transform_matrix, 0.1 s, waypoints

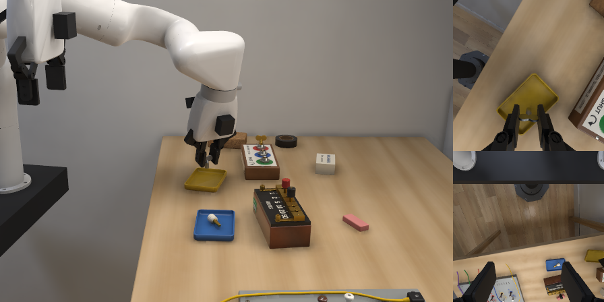R 362 -37 298, 0 0 -100, 0 100 0, 89. L 556 338 71, -17 19 -97, 75 66 0, 26. Camera 777 -885 520, -14 93 -34, 99 15 2
right matrix: -1.000 0.000 0.000 0.362 0.000 1.000 0.000 -0.037 0.000 0.000 -1.000 0.298; gripper: 0.089
left matrix: -0.635 0.753 -0.171 0.556 0.728 0.658 0.194 0.338 0.259 -0.001 -0.966 0.071; gripper: 0.026

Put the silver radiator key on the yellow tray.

right matrix: -1.000 0.000 0.001 0.362 0.000 1.000 0.000 -0.037 -0.001 0.000 -1.000 0.298
left matrix: -0.641 0.749 -0.168 0.556 0.724 0.662 0.193 0.338 0.255 0.002 -0.967 0.054; gripper: 0.020
